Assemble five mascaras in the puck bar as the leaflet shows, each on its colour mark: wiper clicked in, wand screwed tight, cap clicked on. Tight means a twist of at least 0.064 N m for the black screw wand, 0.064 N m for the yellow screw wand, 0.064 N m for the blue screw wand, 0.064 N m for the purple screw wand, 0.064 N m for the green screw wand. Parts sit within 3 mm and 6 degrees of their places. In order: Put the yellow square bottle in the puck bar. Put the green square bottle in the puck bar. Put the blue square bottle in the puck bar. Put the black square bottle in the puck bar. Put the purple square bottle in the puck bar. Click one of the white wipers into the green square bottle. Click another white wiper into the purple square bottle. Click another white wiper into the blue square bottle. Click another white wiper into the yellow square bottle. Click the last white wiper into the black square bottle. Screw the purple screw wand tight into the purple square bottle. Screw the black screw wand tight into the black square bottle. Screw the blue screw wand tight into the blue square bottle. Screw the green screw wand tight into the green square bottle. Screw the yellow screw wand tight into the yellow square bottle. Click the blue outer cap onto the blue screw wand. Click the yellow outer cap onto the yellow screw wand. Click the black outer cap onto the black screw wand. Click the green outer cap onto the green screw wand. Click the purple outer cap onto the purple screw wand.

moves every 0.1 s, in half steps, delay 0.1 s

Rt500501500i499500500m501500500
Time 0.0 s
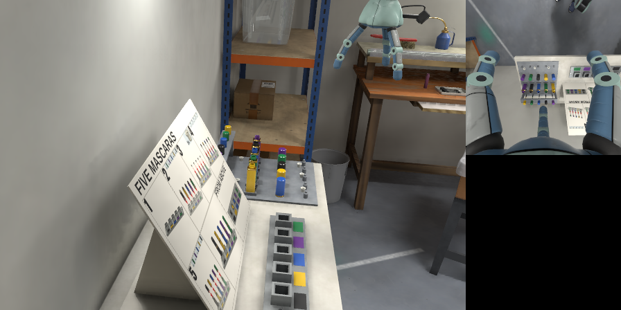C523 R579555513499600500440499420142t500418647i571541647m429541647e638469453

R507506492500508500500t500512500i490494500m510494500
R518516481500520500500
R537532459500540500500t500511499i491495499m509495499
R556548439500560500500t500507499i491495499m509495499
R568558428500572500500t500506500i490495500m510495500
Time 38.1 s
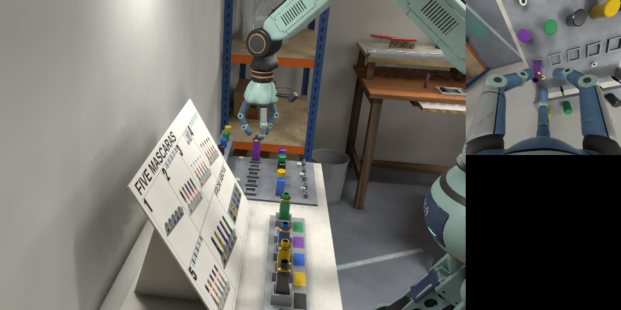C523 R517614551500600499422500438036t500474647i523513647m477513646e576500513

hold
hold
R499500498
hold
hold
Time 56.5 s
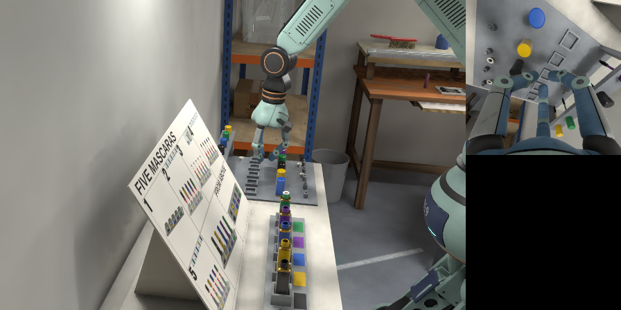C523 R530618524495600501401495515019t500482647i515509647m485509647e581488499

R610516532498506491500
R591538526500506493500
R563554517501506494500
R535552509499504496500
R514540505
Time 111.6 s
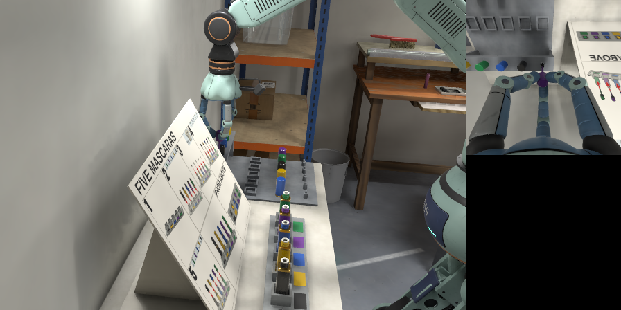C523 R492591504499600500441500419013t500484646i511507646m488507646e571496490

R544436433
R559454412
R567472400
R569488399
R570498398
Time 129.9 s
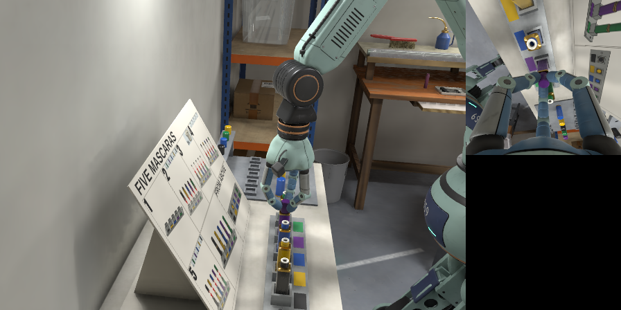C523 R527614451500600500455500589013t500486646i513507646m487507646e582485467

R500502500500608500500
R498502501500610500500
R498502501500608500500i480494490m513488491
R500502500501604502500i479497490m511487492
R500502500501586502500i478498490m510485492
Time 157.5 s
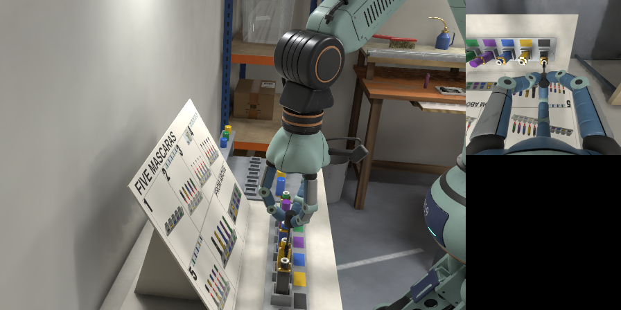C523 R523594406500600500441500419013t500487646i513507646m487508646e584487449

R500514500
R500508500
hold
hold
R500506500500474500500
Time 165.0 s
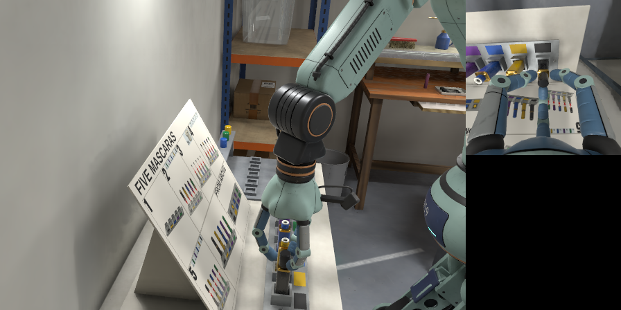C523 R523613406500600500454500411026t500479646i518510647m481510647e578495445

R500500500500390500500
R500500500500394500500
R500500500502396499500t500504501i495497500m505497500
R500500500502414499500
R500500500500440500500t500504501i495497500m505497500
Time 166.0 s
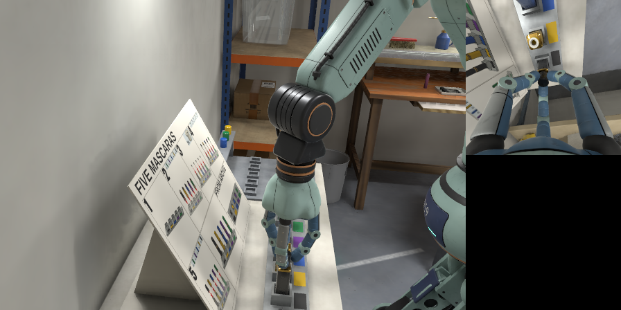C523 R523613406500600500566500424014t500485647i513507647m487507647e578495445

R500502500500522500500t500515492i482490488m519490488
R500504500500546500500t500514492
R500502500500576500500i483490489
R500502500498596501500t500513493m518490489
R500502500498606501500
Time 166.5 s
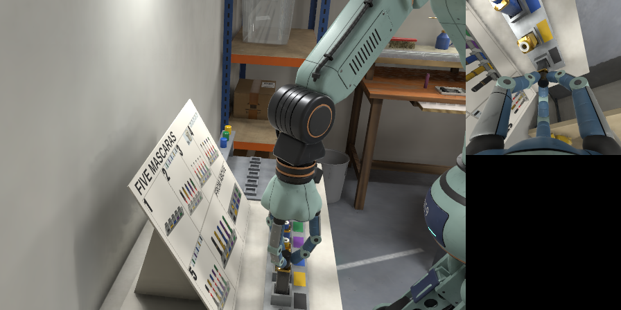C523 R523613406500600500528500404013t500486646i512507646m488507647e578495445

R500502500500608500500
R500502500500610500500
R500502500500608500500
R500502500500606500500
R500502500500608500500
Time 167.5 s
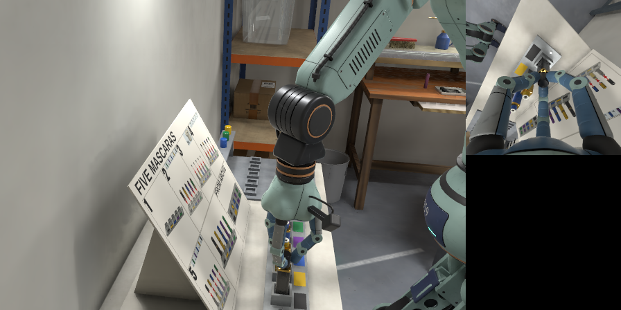C523 R523613406500600500401500517013t500486646i512507646m488507647e577495445

R500502500498606501500
R500502500500608500500
R500502500500608500500
R500502500500608500500
R500502500500610500500i482491489m518489488
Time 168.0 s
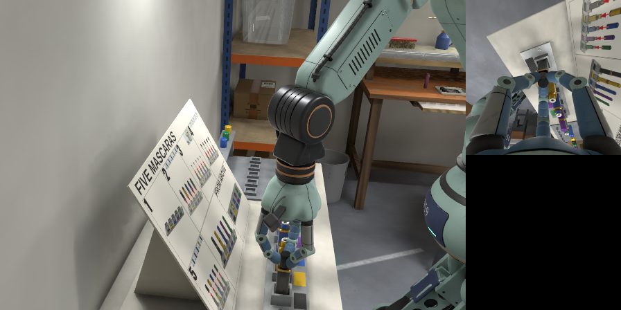C523 R523614406500600500461500592013t500486646i513507646m488507647e577495445

R500502500501608502500
R500502500501606502500
R502502499500586500500
R500502500500562500500t500510495i486493492m513492492
R500502500500534500500t500503499i495498498m505497498
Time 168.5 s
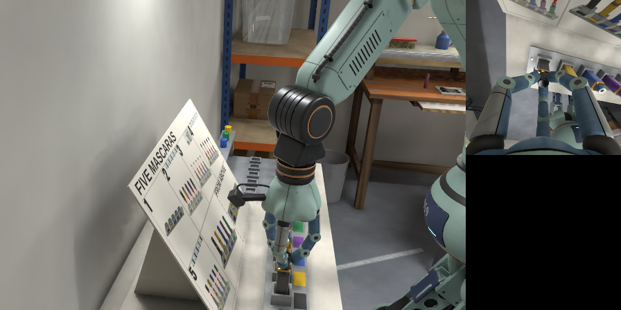C523 R523614406500600500548500588013t500486646i512507646m488507646e577495445

Rt500499500i501500500m499500500
Rt500497500i503502500m497502500
Rt500495500i504502500m496502500
Rt500494500i505503500m494503500
Rt500496500m496503500
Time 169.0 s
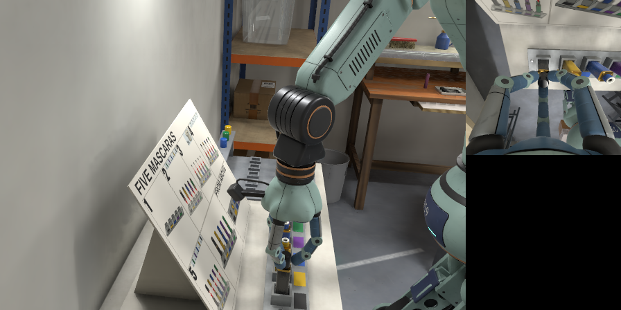C523 R523614406500600500556500583021t500481647i516509647m484509647e577496445

Ri502502500m498502500
R500500500500496500500
R499498498500478500500
R499496498500454500500
R500496500500426500500
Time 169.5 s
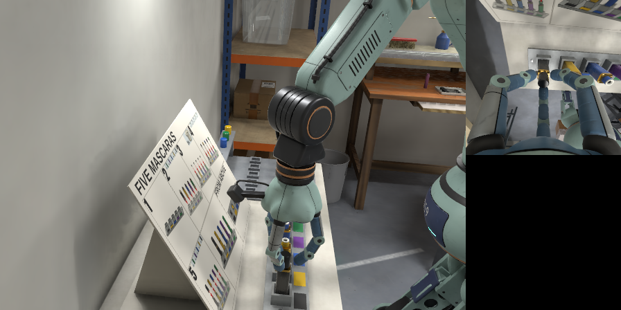C523 R523614406500600500546500589027t500478647i519511647m482511647e577495445

R500498500500404500500
R500500500500394500500
R500500500500390500500
R500500500500390500500
R500500500500392500500
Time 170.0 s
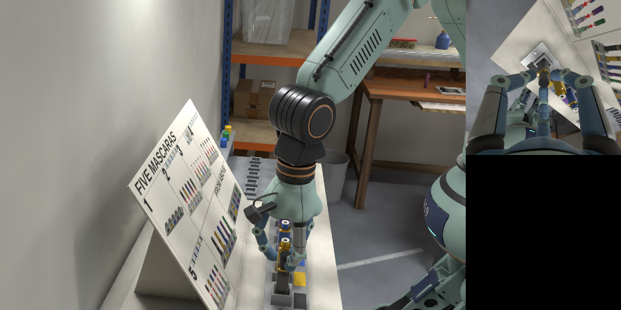C523 R523613406500600500457500590027t500478647i519511647m482511647e578495445

R500500500502392499500
R500500500502390499500
R500500500499390498500
R500500500499394498500
R500500500500392500500
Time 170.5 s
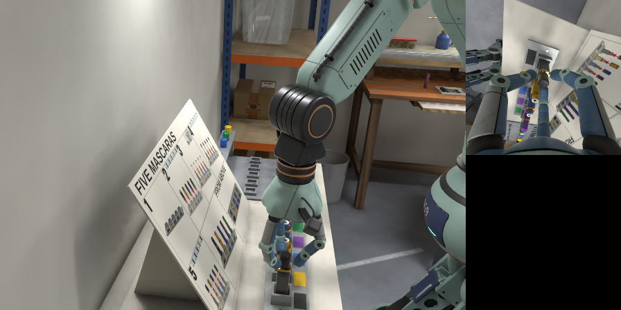C523 R523613406500600499401500512027t500478647i519511647m482511647e578495445

R500500500502392499500
R500500500502392499500
R500500500500392500500
R500500500500392500500
R500500500500392500500
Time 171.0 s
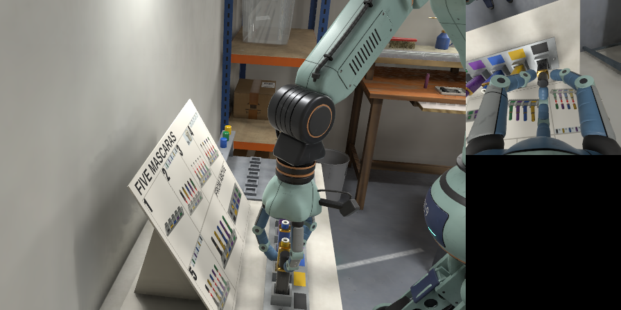C523 R523613406500600500437500423027t500478647i519511647m482511647e578495445

R500502500500390500500
R500500500502392499500
R500500500502392499500
R500500500500394500500
R500500500500412500500
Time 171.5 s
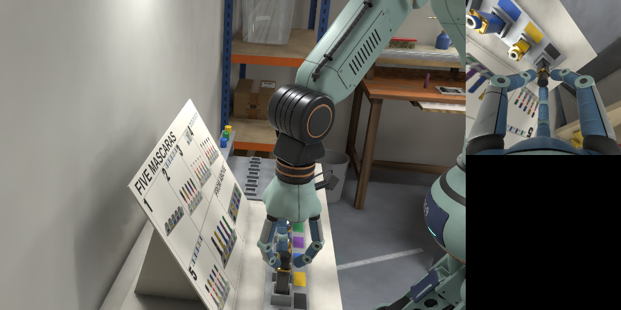C523 R523613406500600500541500409027t500478647i519511647m482511647e577495445

R500500500500438500500t500505500i496497500m504497500
R500500500500466500500
Rt500505500i496497500m505497500
Rt500505500i495497500m505497500
Rt500505500i495498500m505497500
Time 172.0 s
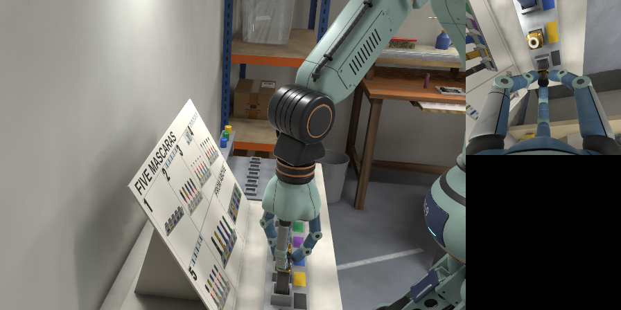C523 R523613406500600500566500425018t500483647i515508647m486508647e578495445

Rt500501500i499500500m501499500
Rt500505497i493496495m508495495
Rt500510494i486492491m514492491
R500502500500504500500t500514492i482489488m518489488
R500502500500522500500i483490490m517490489
R500504500500546500500
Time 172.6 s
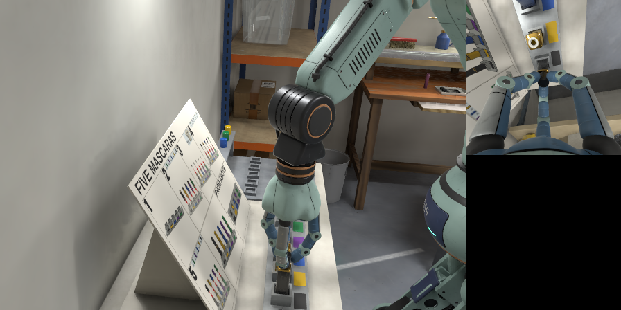C523 R523614406500600500560500420013t500486646i513507646m488507646e577495445

R500502500500576500500
R500502500500598500500
R500502500500606500500
R500502500500608500500
R500502500500608500500
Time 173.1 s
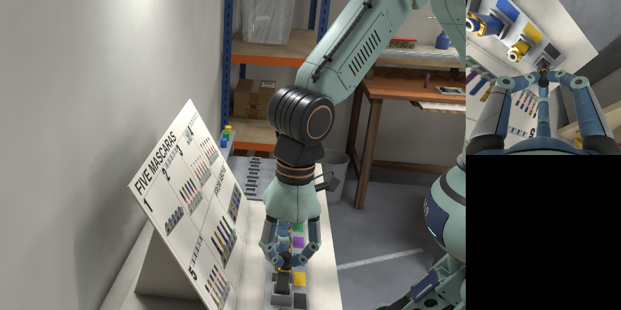C523 R523614406500600500479500402013t500486646i513507646m488507646e577496445

R500502500500610500500
R500502500500608500500
R500502500498608501500
R500502500498608501500
R500502500500610500500
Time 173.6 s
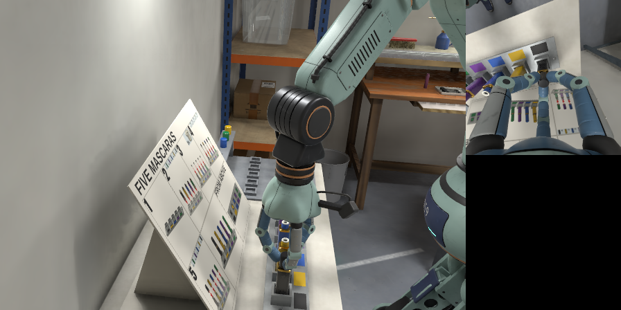C523 R523614406500600500410500457013t500486646i513507646m488507646e577495445

R500502500500608500500
R500502500500608500500
R500502500500610500500
R500502500500608500500i482493490m515488490
R500502500500608500500
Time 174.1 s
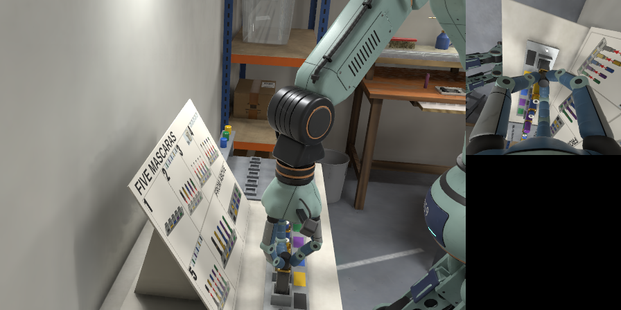C523 R523614406500600500416500554013t500486646i515504646m490509646e577496445

R499500498501610502500i479496490m512486491
R499500498501608502500
R500502500498610501500i477499490m509483492
R500502500498608501500i478501490m508481491
R500500500500606500500i479504491m507478490
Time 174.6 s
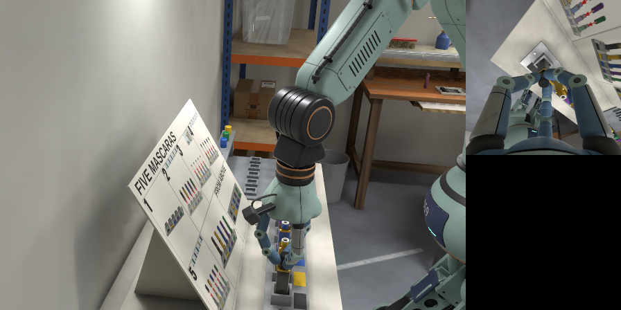C523 R523614406500600500511500599012t500486645i512499644m493514646e577496445

R502500499500586500500t501512494i481508493m507475490
R502500499500564500500t501512494i484510495m507474489
R502500499500534500500t501512494i488510497
R502502499500512500500i491507497
Rt501513494i497499499
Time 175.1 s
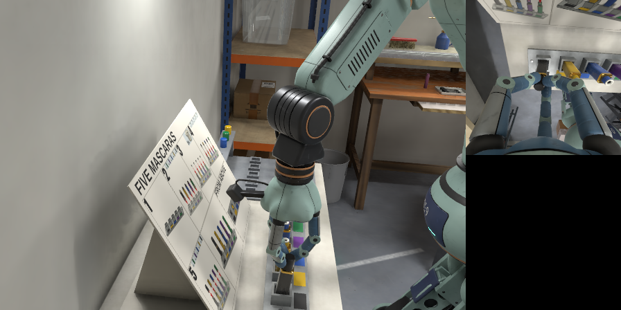C523 R523614406500600500556500583008t500486646i502508642m492511645e577495445

Ri499497499
Rt501513493i495490494m507478490
hold
Rt501514493i495494496m506479491
hold
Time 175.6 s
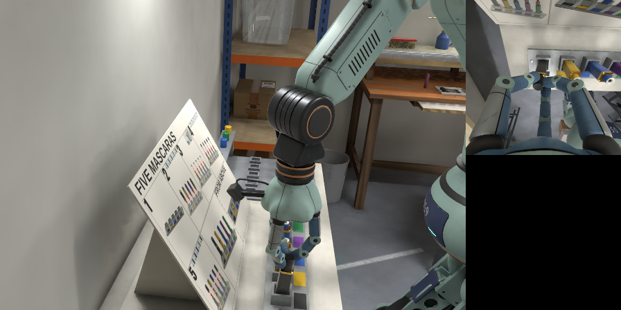C523 R523614406500600500556500583007t500484646i502505642m492510645e577495445

hold
Rt501512494i496496497m507485493
Rt500505498i499499499m503495498
Rt500499500i501500500m499500500
Rt500497500i502501500m497501500
Rt500495500i504502500m495501500
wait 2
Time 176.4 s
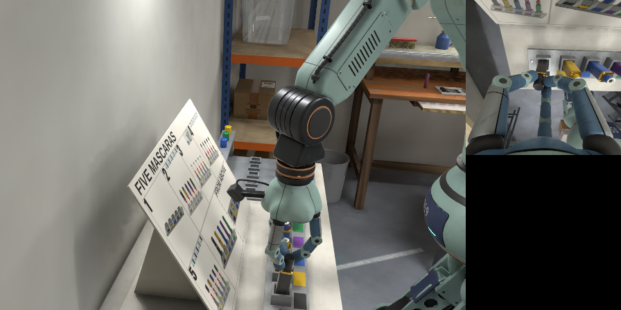C523 R523614406500600500556500583016t500479646i506507642m488512645e577496445

Rt500500499m498500500
R500500500500498500500t500501500
R500498500500482500500
R500496500500462500500
R500498500500438500500
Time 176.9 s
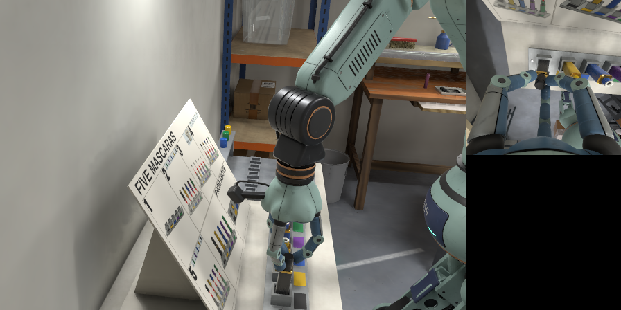C523 R523614406500600500544500590017t500480646i507508642m486512645e577495445

R500500500500418500500
R500500500500410500500
R500500500500410500500
R500500500500424500500
R500500500500444500500i505499504m500496501
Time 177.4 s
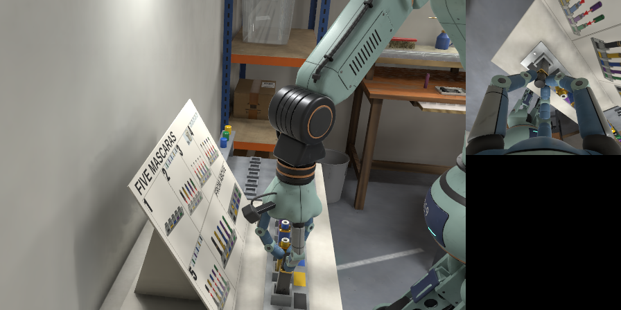C523 R523614406500600500469500595018t500479647i507508642m486512645e578495445

R500500500500470500500i509501504
Rm500496501
R500502500500516500500m502497501
R500504500500538500500i502501501m503497500
R500502500500562500500m504497500
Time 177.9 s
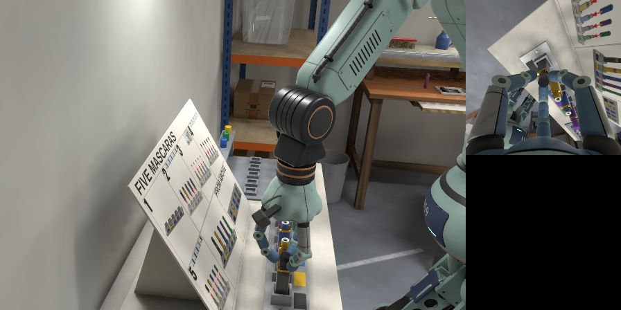C523 R523614406500600500469500595020t500479647i516509646m487507647e577495445

R500500500500582500500m505497500
R500500500500592500500m504498500
R500500500500592500500t500502500i498499499m502499499
R500500500500576500500t500508497i490494495m508495494
R500500500500554500500t500513495i484491492m514492491
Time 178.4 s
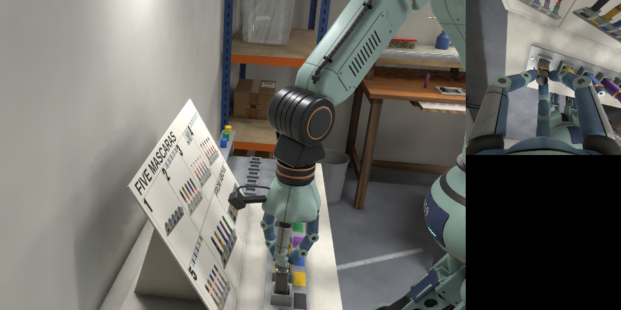C523 R523614406500600500544500590014t500481646i514509646m492505646e577496445

R500500500500530500500t500514493i483490490m516491489
Rt500509496i489494494m509494494
R498500501501502502500i488493494
Rt500510496i486492493m509492494
R500500500500500500500t500512494i485491491m511491492
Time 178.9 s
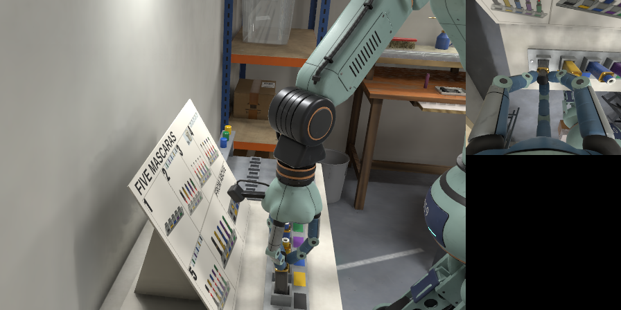C523 R523614406500600500556500583011t500482646i514508646m494505645e577496445

Ri484491490m511490492
Rt500510496i487492493m509492494
Rt500504499i495497498m503497498
Rt500499500i501500500m499501500
Rt500497500i503502500m497502500
Rt500496500i503502500m497502500
hold
Rt500499500i501500500
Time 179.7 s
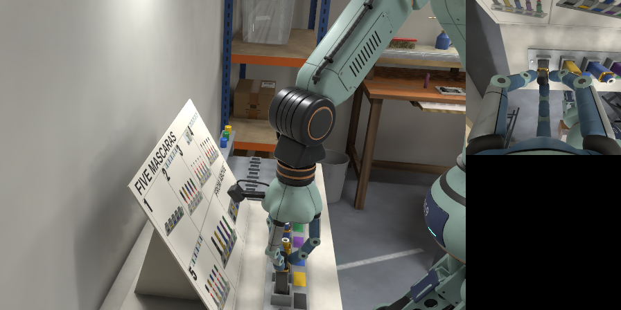C523 R523614406500600500556500583019t500478646i517510646m491507645e577496445

Rt500502500
R500500500500498500500
R500498500500482500500
R500496500500462500500
R500496500500438500500
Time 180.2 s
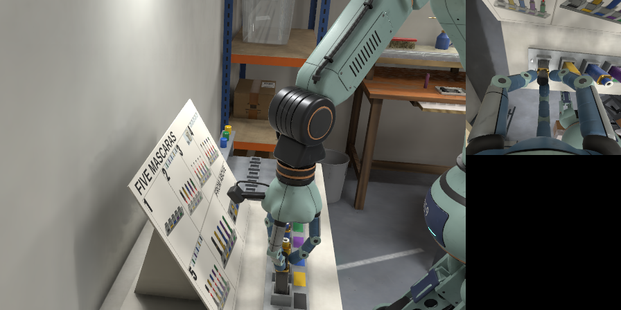C523 R523614406500600500544500590018t500480646i517510646m491507645e578495445

R500498500500418500500m499500500
R500500500500410500500m493503500
R500500500500410500500t500499500i500501500
R500500500500424500500i501501500m493503501
R500500500502444499500t500504500i497499500m501498501
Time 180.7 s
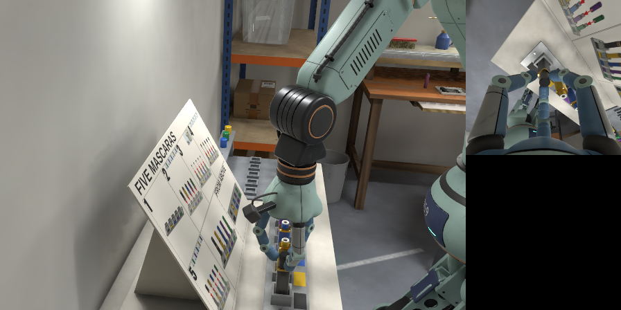C523 R523614406499600500469500595023t500479646i517510646m485510645e578495445

R500500500502470499500m501498501
R500500500500490500500i497498501m503498501
Rt500504500i497498500m504498500
Rt500504500i497498500m504498500
Rt500501500i499499500m501499500
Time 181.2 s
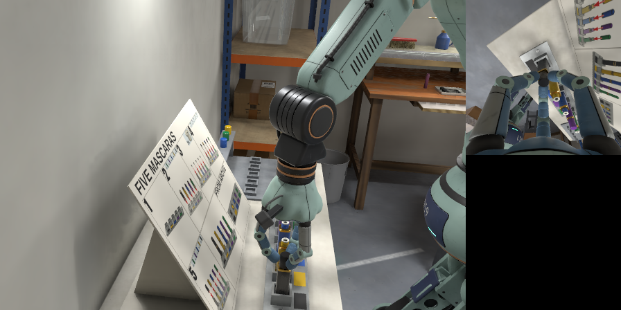C523 R523613406500600500456500590016t500485647i514509647m487508647e578495445

Rt500504497i493496496m507496496
Rt500509495i487492492m513492492
R499502498500502500500t500514493i482490489m518490489
R499502498500518500500
R500504500500538500500i484491491m516491490
R500502500500562500500t500512494
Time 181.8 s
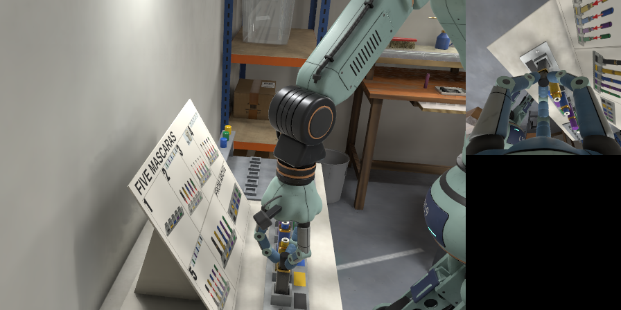C523 R523614406500600500465500594013t500486646i513508646m488507646e577495445

R500502500500582500500
R500502500498592501500t500510495i484494492m512489492
R500502500498592501500t500511494i481496491m511487491
R498502501500576500500t500512494i479498490m510485491
R500502500500556500500t500510495i481501492m506484493
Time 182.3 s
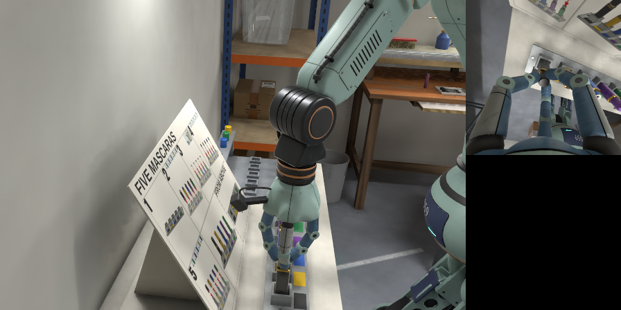C523 R523614406500600500544500590013t500486645i515502645m493512645e577495445

R500502500500532500500t500511494i479502491m507481492
Rt500512494m507478491
Ri480505492m508477490
Rt501512494i480506493m507476490
hold
Rt501512494i480507493
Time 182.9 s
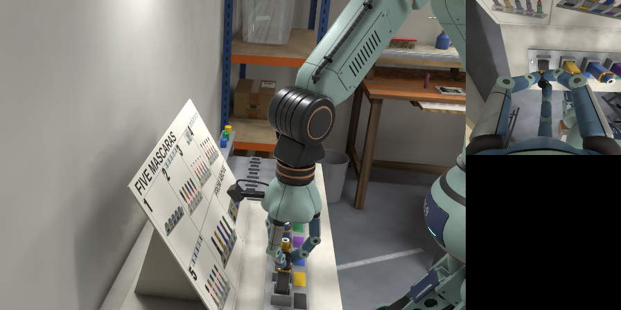C523 R523614406500600500555500583012t500486646i513501645m491512646e577495445

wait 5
R500502500500502500500t501512493i480507492
Rt501513493
Rt501513493
Rt501511494i483503493m510480490
R502500499t500505498i492502498m505493497
Rt500499500i501500500m499500500
Rt500497500i502502500m497501500
Rt500495500i503503500m495501500
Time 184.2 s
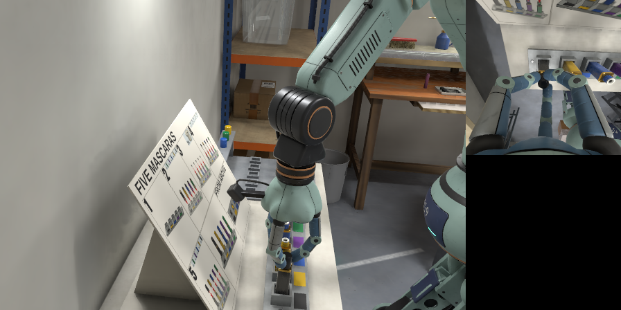C523 R523614406500600500556500583016t500484646i515501645m491514646e577495445

Rt500493500i505507500m491501500
Ri505508501m491499501
Rt500496501m493498501
hold
Ri501502501m499498500
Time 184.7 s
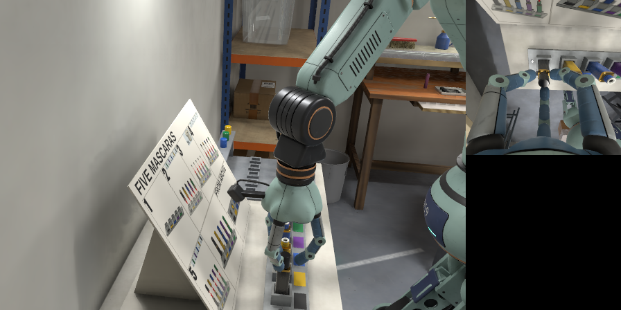C523 R523614406500600500556500583030t500477646i520510646m481512646e577495445

R500498500i500502501
R500486503
R499472506
R492460532500488500500
R484456568500472500500
R476462599500450500500
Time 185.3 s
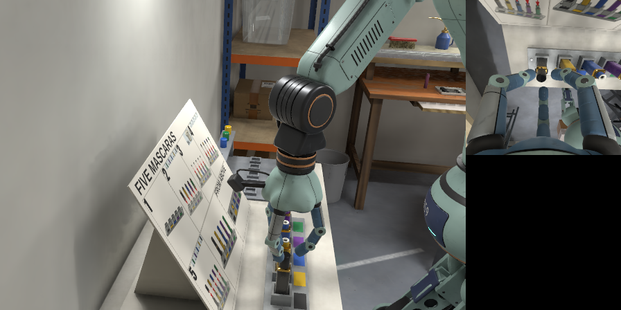C523 R522608411500600500551500586030t500477647i520512647m480512646e580491451

R470472619502430499500
R467482628502414499500
R469488630502404499500
R469492630502396499500
R469496630502390499500
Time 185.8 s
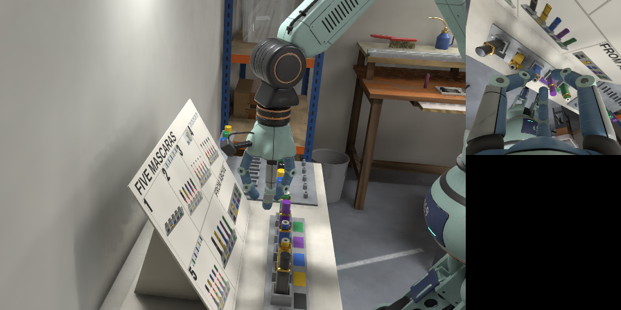C523 R514601444500600499479501598030t500477647i520512647m480512646e580486466

R469500627502390499500
R469502624503390500500
R468502623501388502500
R469504624500388500500
R469506624502390499500
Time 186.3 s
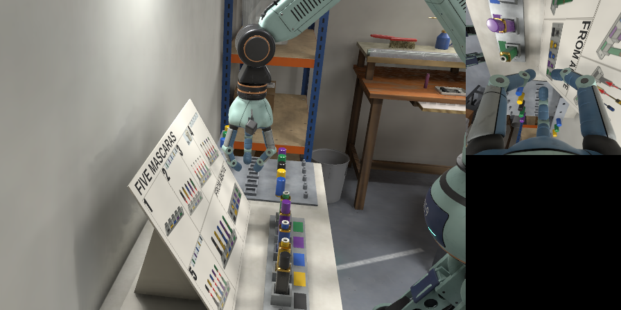C523 R506601478500600499406500533030t500477647i520512647m480512646e576489480

R469508627503392500500
R467510628503398500500
R467512628502404499500
R469514624500414500500
R472516618501426502500
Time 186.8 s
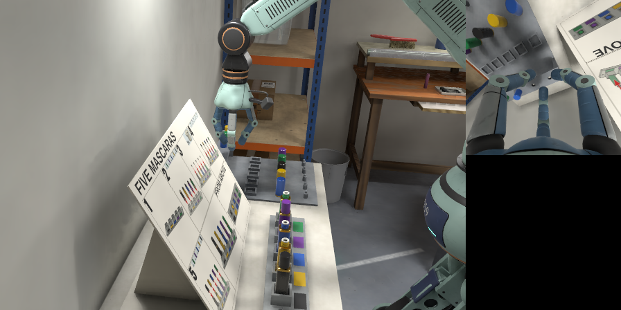C523 R497604513501600499418500443030t500477647i520512647m480512646e570499496

R478518593503448500500
R485518559503474500500
R492512529501490502500
hold
hold
